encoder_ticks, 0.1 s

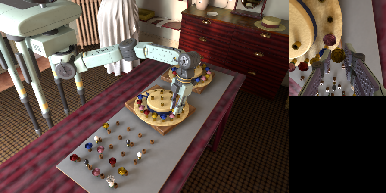R joints -41 106 87 53 -112 -103 96, 844 108 956, -6 -16 -98, 93 -38 0, 25. Torso joints 601. Base. Camera 1152 -604 1639, -44 64 -63, 82 57 1
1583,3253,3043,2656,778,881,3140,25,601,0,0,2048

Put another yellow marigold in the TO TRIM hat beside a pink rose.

1579,3251,3056,2598,790,870,3205,21,602,0,0,2048
